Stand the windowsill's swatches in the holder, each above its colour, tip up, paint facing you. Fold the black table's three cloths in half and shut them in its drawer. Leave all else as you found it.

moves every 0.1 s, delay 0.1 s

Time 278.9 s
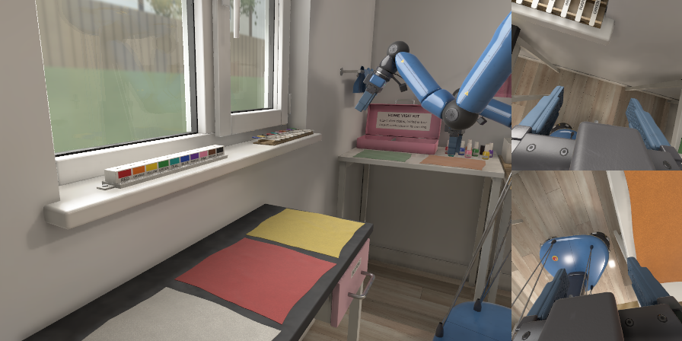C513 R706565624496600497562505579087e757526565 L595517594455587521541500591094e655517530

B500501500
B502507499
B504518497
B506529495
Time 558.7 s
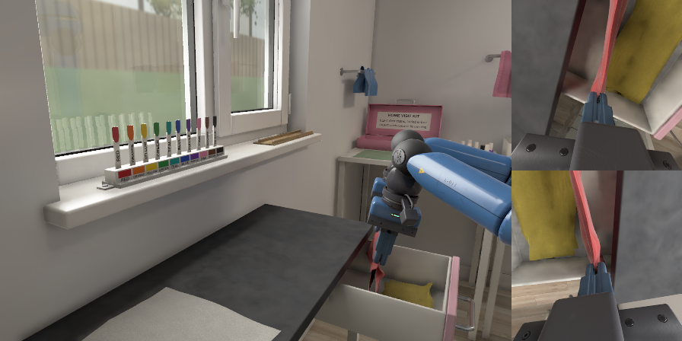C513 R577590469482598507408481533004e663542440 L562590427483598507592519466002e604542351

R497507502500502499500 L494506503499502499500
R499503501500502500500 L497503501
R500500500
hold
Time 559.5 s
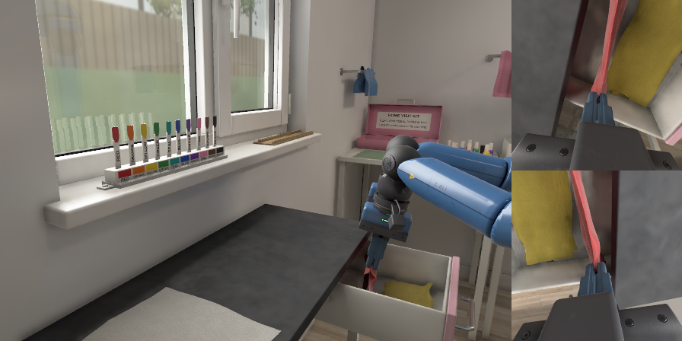C513 R577592469484598507409482537004e662542441 L560592428484598506592517464002e603542352

hold
hold
hold
hold
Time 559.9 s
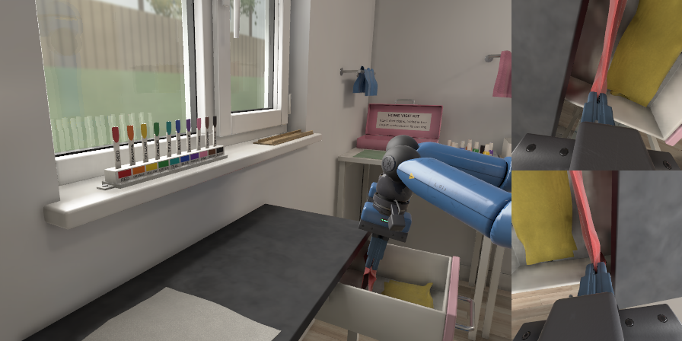C513 R577592469484598507409482537004e662542441 L560592428484598506592517464002e603542352

R500501500 L500501500500501500500
R503505498499500500500 L502506499
R506511496 L505511497500501500500
R509513495 L508512495
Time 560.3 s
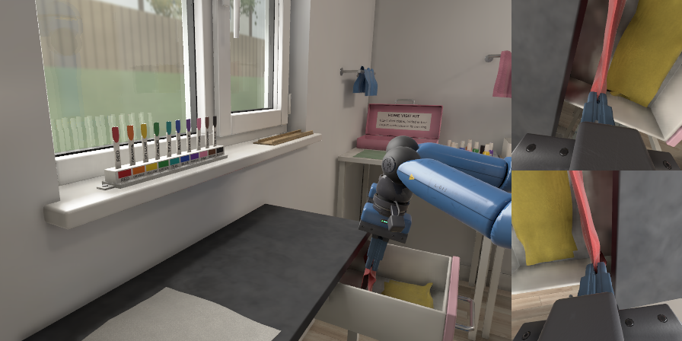C513 R577594469484598506409483537004e663542440 L561594428484598506591517463002e604542351

R512513493500501499500 L510512493500501499500
R514512492 L512512492
R514511492499501499500 L513512491500501499500
R514511492499501498500 L513511492500501498500
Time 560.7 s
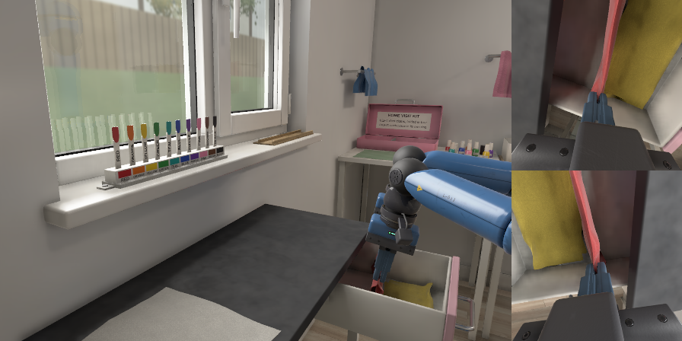C513 R583600466485599506409484538004e669541439 L566600425485599506591517462002e606542347

R513511491499501498500 L512511492499501498500
R514511491499501498500 L512512492499501498500
R514512492499501498500 L512512493499501497500
R514512492499501497500 L512512492499502497500
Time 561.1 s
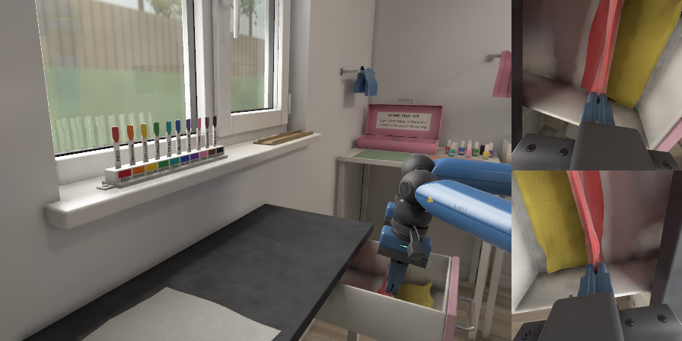C513 R589605462488599505409487540004e673540438 L571605422488599506591514460002e607541343

R513512492499501497500 L512512492499502497500
R513512492499501497500 L511511493499501497500
R512512493498501497500 L510511494498501497500
R511512493498501497500 L510512494498501497500
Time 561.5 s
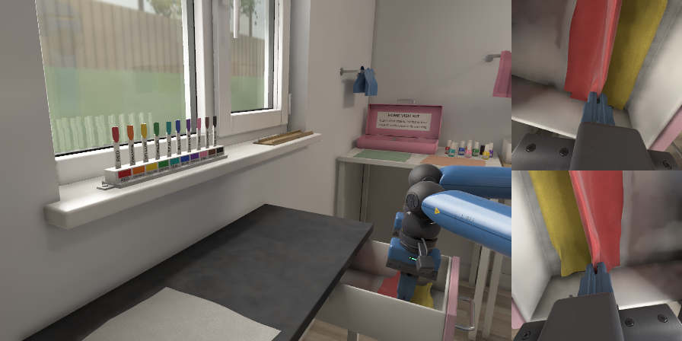C513 R595610458492600504409492541004e676540438 L576610418492600504590509458002e608541341

R511512494498501497500 L509512494499501497500
R510511494499501497500 L508511494499501497500
R509509494499501498500 L508510495499501497500
R508508495499501498500 L508509495499501498500
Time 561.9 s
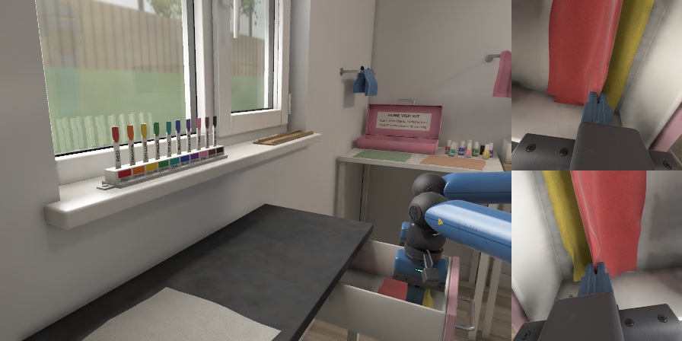C513 R599615456497600501410496543004e678540438 L580615416497600502590504457002e608541340

R507507496 L506507496499500499500
R504504498499500499500 L503503498499500499500
hold
hold
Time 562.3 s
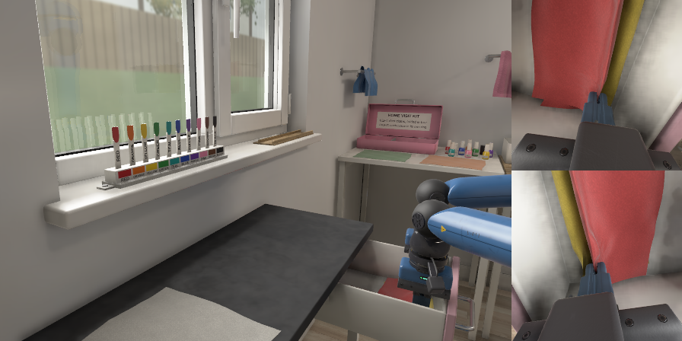C513 R602618454499600500410499543004e678539438 L582618415499600501590502456002e608541340

hold
L500500500
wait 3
R500500500501500500526 L500500500500500500528
hold
hold
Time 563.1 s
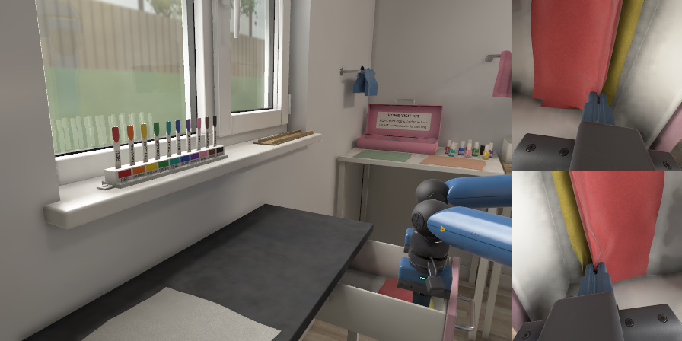C513 R601618454498600501410498543004e678539438 L582618415499600501590502456002e608541340

hold
hold
hold
hold
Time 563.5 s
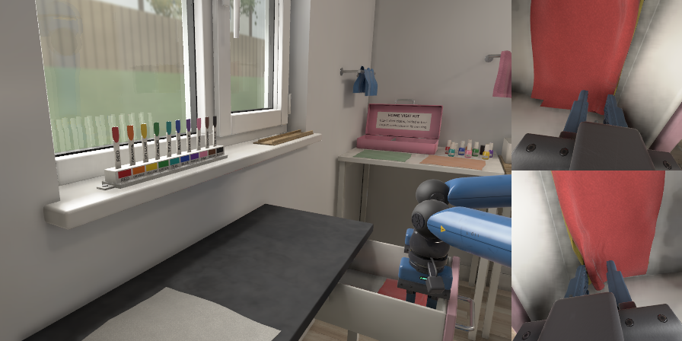C513 R601618454499600501410498543030e678539438 L582618415499600501590502456030e608541340

hold
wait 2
R500492500 L500492500
R500484500 L500484500
R500477500 L499476500
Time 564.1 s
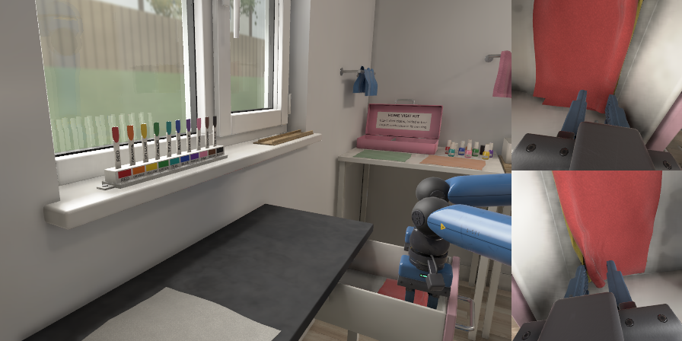C513 R601614454498600501410498543030e679539437 L582614415499600501590502456030e608541339

R499471500500500500505 L497470500500500501505
R497465502500501500500 L494466501
R494462504500502501512 L491463503500501502512
R489459506501503502500 L485459507501503502500
